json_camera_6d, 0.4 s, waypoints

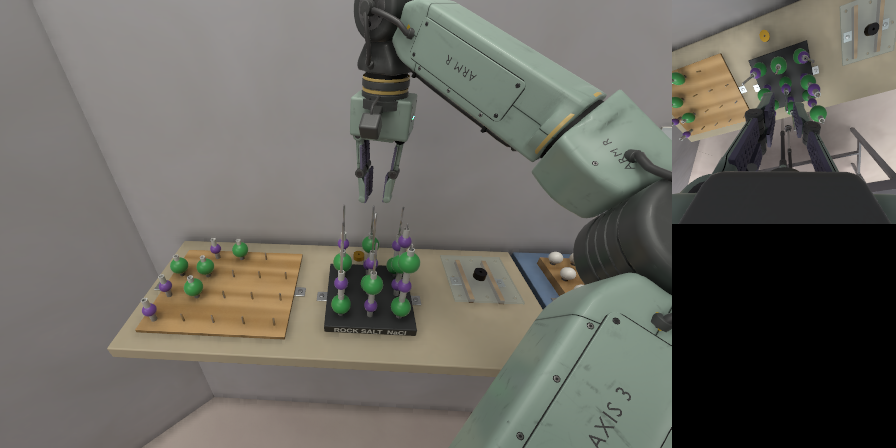R 68 -58 513, 0 82 58, 94 20 -28, 24. Camera 501, 0 -81 -58
{"arm": {"position": [0.068, -0.058, 0.513], "rotation": [0.346, -0.544, 0.764, 0.938, 0.197, -0.284], "gripper": 0.024}}

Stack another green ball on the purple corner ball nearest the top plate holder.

{"arm": {"position": [-0.084, -0.039, 0.590], "rotation": [0.345, -0.546, 0.764, 0.939, 0.198, -0.283], "gripper": 0.024}}
